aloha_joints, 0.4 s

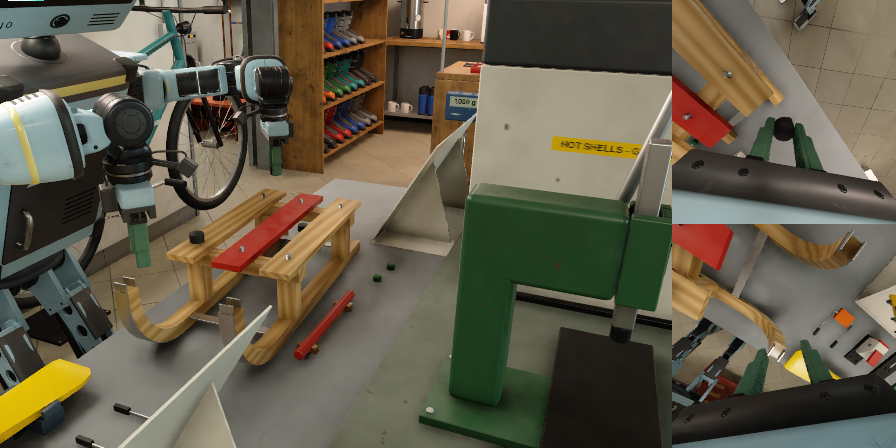R joints 120 47 -87 105 -83 96 10, 483 -229 1038, 0 1 -100, 75 -66 -1, 46. L joints 111 72 -82 121 93 -96 87, 408 353 1003, 0 0 -100, -63 78 0, 26. Torso joints 442. Base. Camera 1095 -904 1436, -36 85 -38, 92 39 1
[1.932, 1.263, -1.424, 2.103, 1.619, -1.679, 1.526, 0.24, 2.088, 0.823, -1.524, 1.839, -1.449, 1.673, 0.179, 0.41, 0.442, 0.000, 0.000, 0.000]

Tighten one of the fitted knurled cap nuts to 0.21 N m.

[1.973, 1.123, -1.392, 2.076, 1.671, -1.734, 1.933, 0.00, 2.073, 0.693, -1.530, 1.817, -1.456, 1.645, -0.016, 0.41, 0.442, 0.000, 0.000, 0.000]
